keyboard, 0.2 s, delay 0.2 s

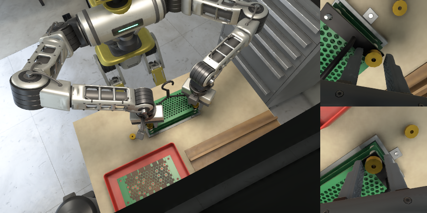R -79 771 289, 0 100 0, -100 0 -6, 33. L 100 771 373, 0 100 0, 84 0 -55, 34. Base. Camera 850, -5 90 43, 100 5 0

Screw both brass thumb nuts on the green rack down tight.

R> w1 q24 z2 L> q25
